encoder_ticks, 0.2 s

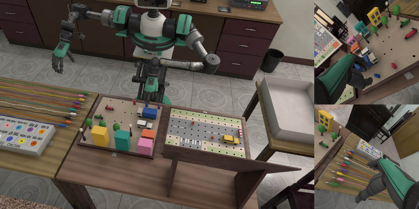R joints 85 98 -64 119 77 -68 35, 460 -422 1024, 1 0 -100, 98 -17 1, 96, tips 15 -12 123, 21 106 124, 4 106 125, -13 107 122, -28 104 102. L joints 80 43 -81 124 40 -88 80, 472 75 899, 0 1 -100, -100 -4 0, 25, tips 15 -27 125, 24 -67 125, 6 -67 125, -9 -40 66, -22 -39 59. Torso joints 226. Base. Camera 1331 264 1790, -67 -10 -73, -21 98 5
3015,3159,1314,3402,2922,1273,2443,96,15,-12,123,21,106,124,4,106,125,-13,107,122,-28,104,102,2962,2541,1128,3456,2509,1042,2960,25,15,-27,125,24,-67,125,6,-67,125,-9,-40,66,-22,-39,59,226,0,0,2048

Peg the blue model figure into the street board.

3015,3159,1314,3403,2922,1273,2443,96,15,-12,123,21,106,124,4,106,125,-13,107,122,-28,104,102,2945,2528,1115,3446,2483,1056,2969,25,15,-27,125,24,-66,126,6,-67,125,-9,-40,66,-21,-39,59,226,0,0,2048
